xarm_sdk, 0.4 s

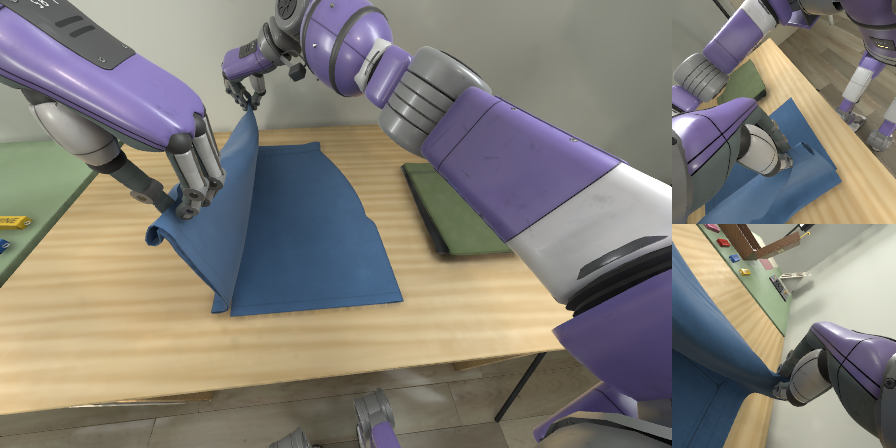R 768 -39 138, 40 12 -91, 25 94 24, 2, tips 14 34 125, 21 50 125, 7 52 126, -13 47 121. L 375 59 226, 7 21 -98, 29 93 22, 0, tips 14 -42 124, 19 -57 124, 4 -57 126, -12 -52 121. Base. Head -22 52. Camera 188 -28 377, 57 -23 -79, -37 -93 0
right.set_servo_cartesian([768.1, -38.8, 138.1, 165.4, 20.4, 159.6])
right.set_gripper_position(20)
right.move_thumb(14.2, 33.8, 124.6)
right.move_index(21.2, 49.6, 125.4)
right.move_middle(7.3, 52.4, 126.3)
right.move_ring(-12.6, 47.3, 121.4)
left.set_servo_cartesian([374.7, 58.6, 226.5, 167.3, 0.1, 162.4])
left.set_gripper_position(1)
left.move_thumb(14.0, -41.9, 123.7)
left.move_index(19.0, -57.0, 124.0)
left.move_middle(4.3, -57.0, 125.8)
left.move_ring(-12.5, -52.2, 121.1)
base.move(0.0, 0.0, 0.0)
head.move(-22.0, 52.0)

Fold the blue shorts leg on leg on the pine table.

right.set_servo_cartesian([762.4, -57.4, 126.7, 165.4, 19.9, 160.1])
right.set_gripper_position(0)
right.move_thumb(19.2, 71.1, 106.6)
right.move_index(18.3, 26.5, 113.4)
right.move_middle(5.2, 39.7, 119.5)
right.move_ring(-12.4, 47.0, 122.1)
left.set_servo_cartesian([365.4, 25.2, 203.7, 168.3, 0.4, 163.4])
left.set_gripper_position(0)
left.move_thumb(19.5, -73.8, 107.0)
left.move_index(19.6, -40.7, 116.9)
left.move_middle(4.8, -44.9, 120.2)
left.move_ring(-12.5, -52.3, 121.1)
